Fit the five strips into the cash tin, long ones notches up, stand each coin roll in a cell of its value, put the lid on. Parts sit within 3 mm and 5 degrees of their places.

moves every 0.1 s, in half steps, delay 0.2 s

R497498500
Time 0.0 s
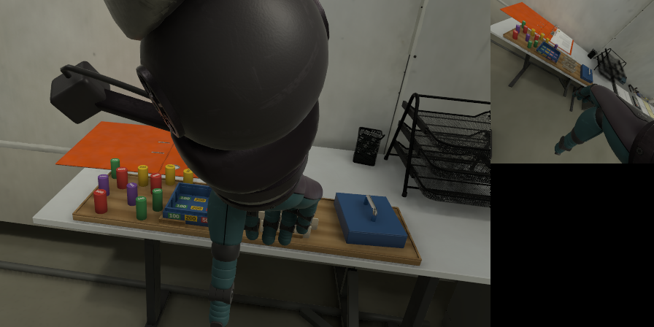C526 R501561320500600500530500595096t515488623i521606624m504606625r487607622l472604602e461432271

hold
Ri501500500r500489501l500498501
R498500499i502500500m501500500r500458494l502476507
Rm502500500r502436467l506446496
Rm502500500r503449447l507439468
Ri501500500r502476456l504462454
Rl502488463
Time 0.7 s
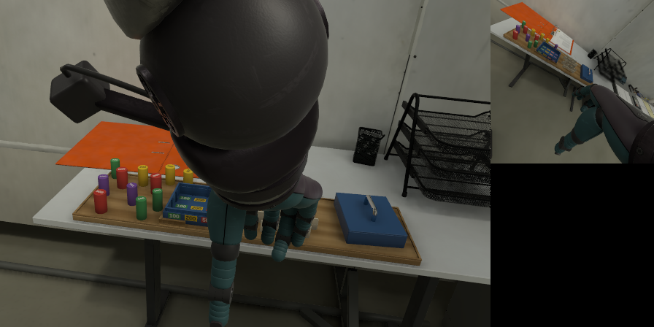C526 R501561320500600500530500595096t515488623i523605624m505606625r488563614l474578609e461432271

Rl500500483
Rr500501495l501500494
Rr500500498 B503497504
Rr500500498 B510489514
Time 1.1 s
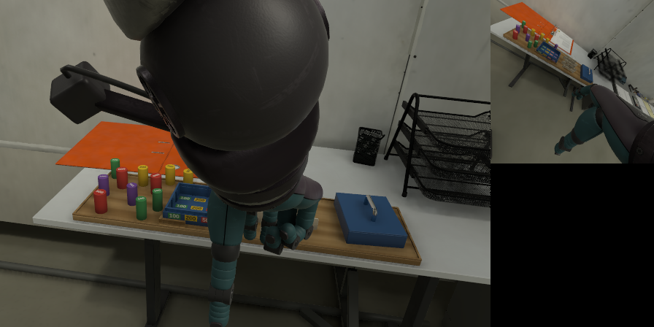C526 R501561320500600500530500595096t515488623i524605624m506606625r490539570l478539561e461432271

Rr500500499 B520478528
B530469541
B537462551
B542458557
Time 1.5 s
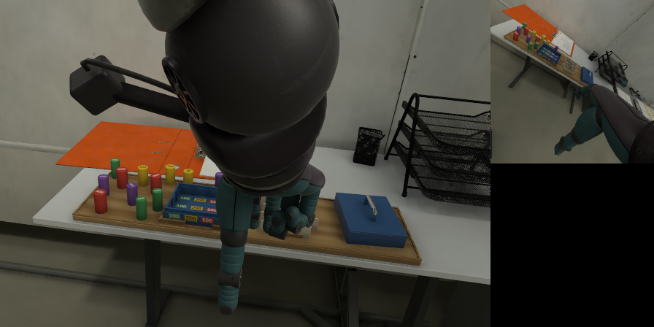C526 R505561329500600500524500597096t515488623i524605624m506606625r490540567l479539559e471432281

Rr500500499 B543457558
B541459555
B535464549
B528471540
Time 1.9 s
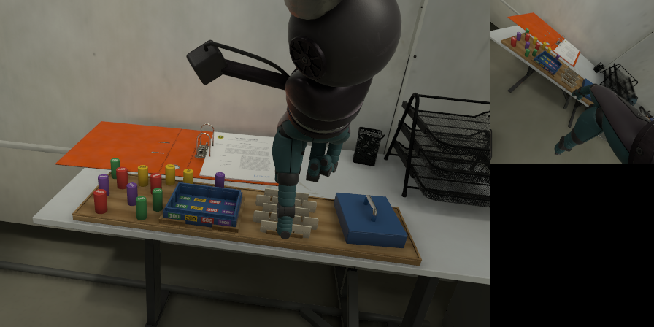C526 R517562359500600500508500600096t515488623i524605624m506606625r490540567l479539559e490432306

B519481527
B509491513
hold
hold
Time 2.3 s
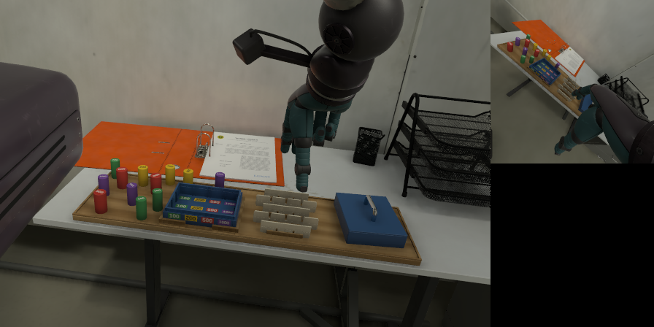C526 R521562379500600500497500600096t515488623i524605624m506606625r490540566l479539559e498432319

hold
hold
hold
hold
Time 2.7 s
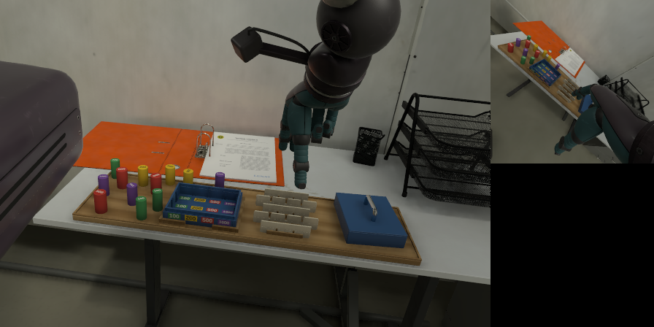C526 R520561378500600500497500600096t515488623i524605624m506606625r490540566l479539559e498432319

hold
R503494524502502499500t500503501i500496501m500496500
R508488551502504499500t500512501i500485501m500488500
R515484585503506501500m500488500
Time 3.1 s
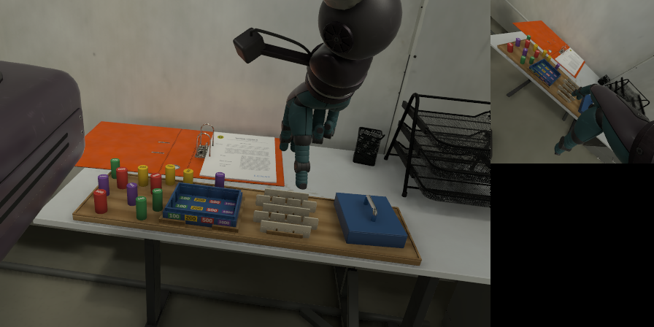C526 R521561378500600500497500600096t515488623i524605624m506606625r490540566l479539559e498432319

R518480602504506500500t500513500i500489500m500488500e498508555
R520478612504506500500t500511500i500489500m500488500e499510559
R521476614506508499500t500513500i500488500m500488500
R519476615506508499500t500514500i500489500m500488500
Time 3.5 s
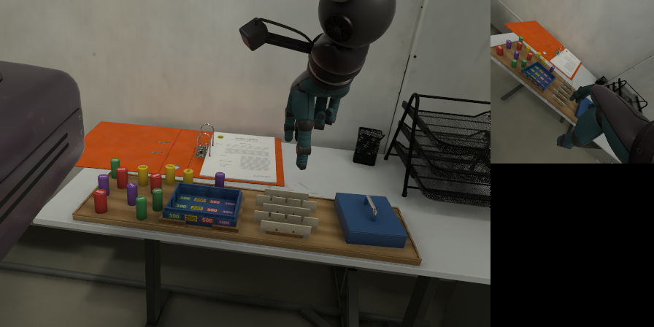C526 R523559390500600501500499600077t515500624i524590625m506593625r490540566l479539559e498433326

R520476617506508499500t500512500i500488500m500488500
R520474617504508500500t500510500i500488500m500488500e484518573
R521476614504508500500t500509500i500487500m500488500
R519476608504508500500t500509500m500488500
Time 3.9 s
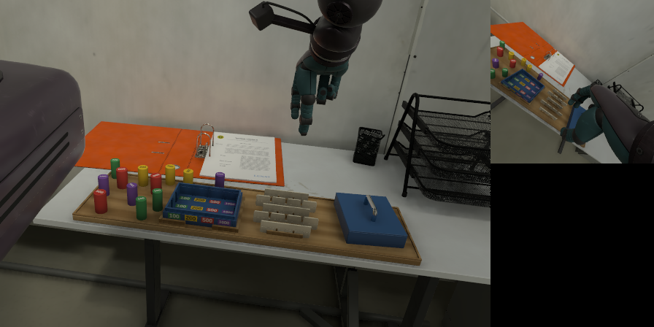C526 R527555413500600505505495600043t515518624i524574626m506576625r490540566l479539559e496436341

R518476602506506499500t500510500i500494500m500495500
R514480588505506497500t500509500i500496500m500494500
R512484573t500503499i500495499m500497499
R507488545503504498500t501514495i499490497m500490496r500501498l500501498
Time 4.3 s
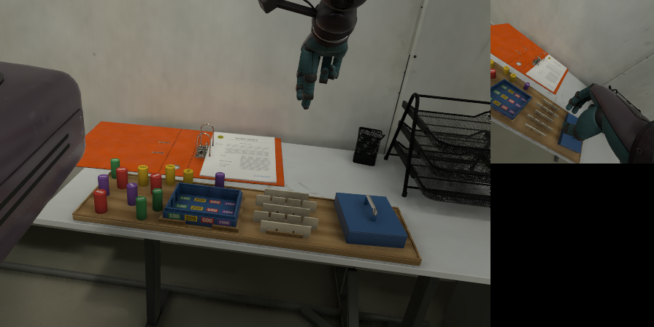C526 R531551432500600507509493599020t515529625i524563626m506565626r490540566l479539559e492440353

Rt500505499i500497499m500497499r500500499l500501500
Rt501514496i499495498m500494498r500501498l500500498
Rt502518493i498493497m500493497r500500497l500500498
R498498497500500500500t499493503i500505502m500503502r500500501l500500501
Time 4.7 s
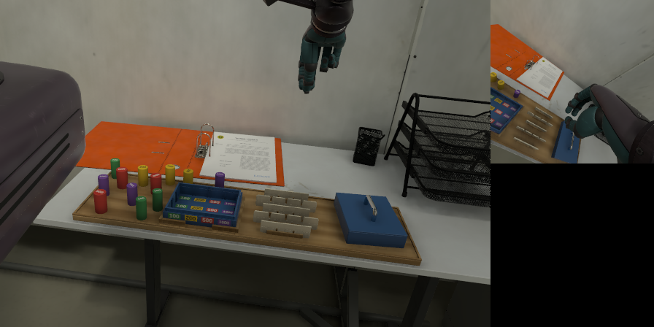C526 R532550440501600508511492599003t516538622i523556624m506558623r490540565l479540558e491441357

Rt499488504m500506503
Ri501506502r500500502l500500502
Rr500500501
hold
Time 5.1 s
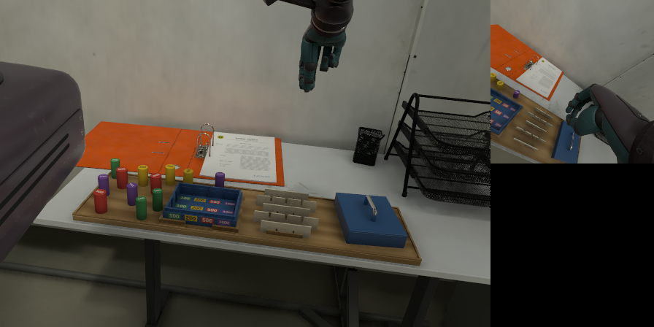C526 R532550440501600508511492599009t515536624i523560626m506559625r490540566l478540559e491441357

hold
R498498497
R499496494
hold
R498498497
hold
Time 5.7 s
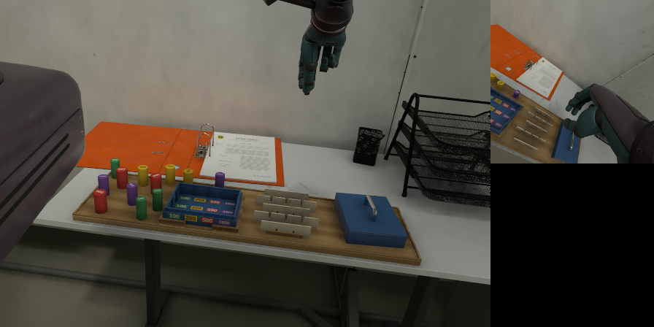C526 R532550439501600508511492599013t515533624i523561626m506560625r490540566l478539559e491441357

hold
hold
R498506497e505508497
R498516497e505520497
R498530497e505532497
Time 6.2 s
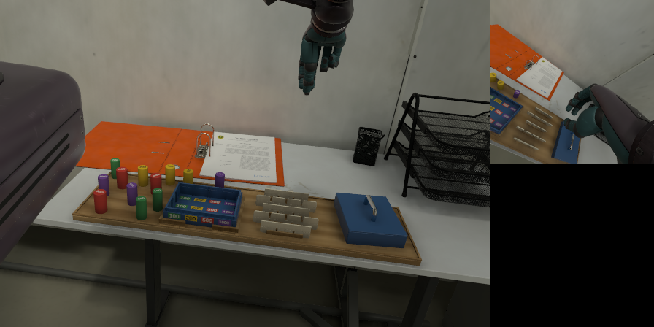C526 R532550439501600508511492599013t515533624i523561626m506560625r490540566l478539559e491441357

R499540498e502542499
R499548498e503550501
R499558498e506556501
R498558497e506556501
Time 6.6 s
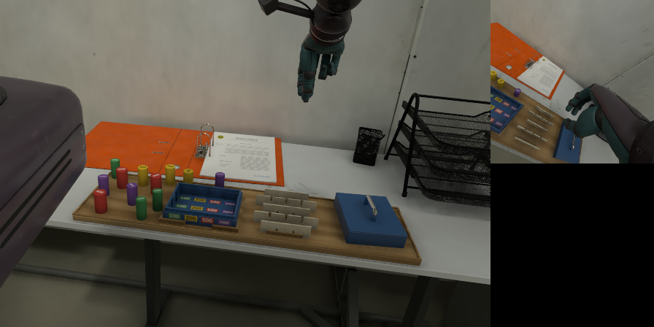C526 R532555439501600508511492599013t515533624i523561626m506560625r490540566l478539559e492448356

R498554497e503554501
R498550497e500552500
R497550499e498552501
R497550499e501554502
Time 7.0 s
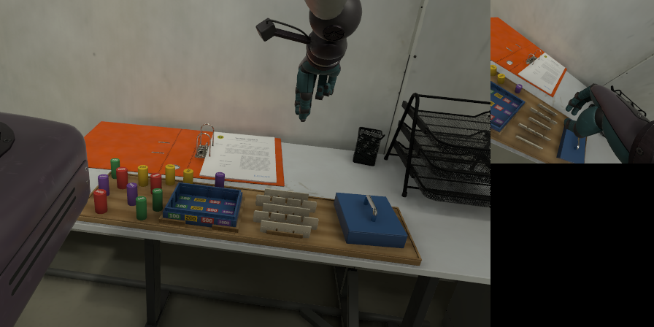C526 R532565439501600508511492599013t515533624i523561626m506560625r490540566l478539559e493457356

R499548498e498552501
R498550497e500552500
R498548497e498552501
R498552497e500554500
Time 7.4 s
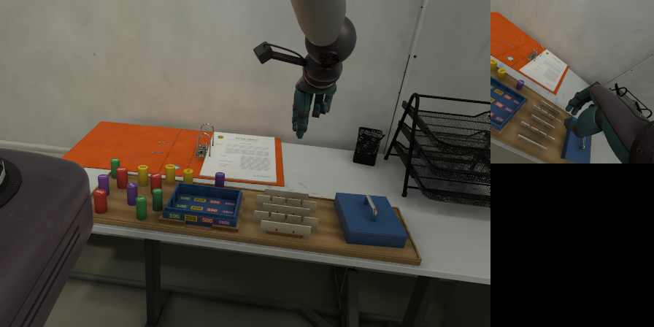C526 R532574439501600508511492599013t515533624i523561626m506560625r490540566l478539559e492466356

R499552498e500556500
R499554498e501556502
R499550498e501554502
R499550498e501552502
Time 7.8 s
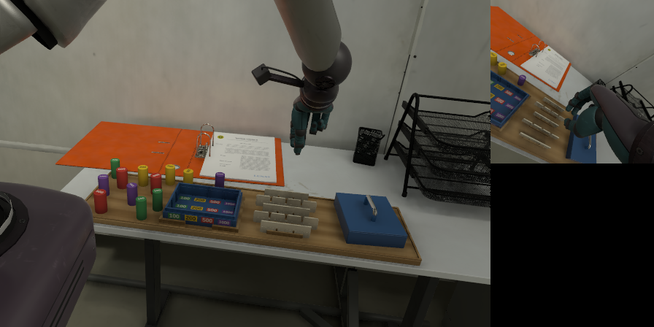C526 R532583439501600508511492599013t515533624i523561626m506560625r490540566l478539559e492473356

R497548499e500550500
R497548499e500550500
R498548497e500550500
R498548497e498550501
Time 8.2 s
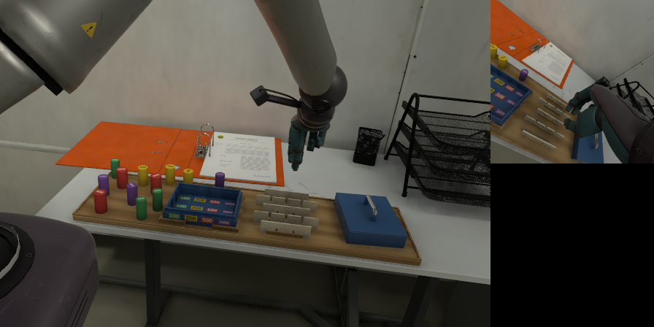C526 R532593439501600508511492599013t515533624i523561626m506560625r490540566l478539559e493484356

R498548497e498552501
R499550498e498554501
R499552498e500556500
R499552498e500556500
